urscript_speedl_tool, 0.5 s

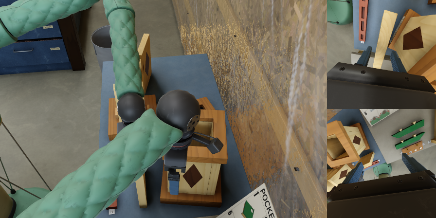R 21 664 417, 0 100 0, -12 0 -99, 110. L -109 892 646, 0 100 0, 99 0 10, 54. Camera 1175, -1 73 68, 100 2 0

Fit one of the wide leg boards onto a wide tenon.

speedl(in_tool([0.000, 0.000, 0.000, 0.00, 0.00, 0.00]), a=5) # right
rq_move(0) # right
speedl(in_tool([0.000, -0.001, 0.043, 0.00, 0.00, 0.00]), a=5) # left
rq_move(130) # left
